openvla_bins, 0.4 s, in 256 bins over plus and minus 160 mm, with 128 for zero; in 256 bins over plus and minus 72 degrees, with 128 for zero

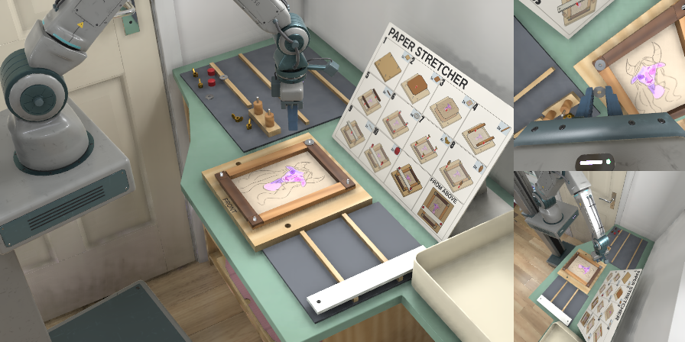R 82 -112 1631, 6 76 64, -5 65 -76, 20. Base. Camera 1065, -7 -76 -64

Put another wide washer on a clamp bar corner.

178 170 74 128 128 128 39 128 128 128
